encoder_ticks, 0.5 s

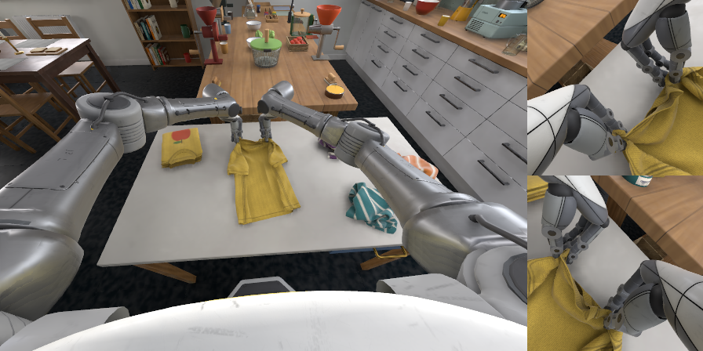R joints 66 23 -57 60 64 -69 27, 774 -72 850, -34 0 -94, 88 35 -32, 1, tips 17 40 136, 25 56 136, 7 57 137, -11 51 132. L joints 81 27 -90 60 90 -52 33, 774 61 848, -35 0 -94, -88 34 33, 0, tips 17 -43 135, 27 -57 137, 6 -48 133, -11 -51 132. Torso joints 723. Base. Camera 131 -6 1413, 60 -5 -80, -9 -100 0
2797,2311,1397,2733,2774,1258,2355,1,17,40,136,25,56,136,7,57,137,-11,51,132,2966,2354,1020,2735,3073,1461,2423,0,17,-43,135,27,-57,137,6,-48,133,-11,-51,132,723,0,0,2048

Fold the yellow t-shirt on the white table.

2798,2310,1396,2729,2775,1258,2353,0,20,66,126,22,41,130,6,48,132,-11,51,132,2966,2353,1020,2732,3074,1460,2421,0,19,-65,126,22,-41,130,6,-46,132,-11,-51,132,723,0,0,2048
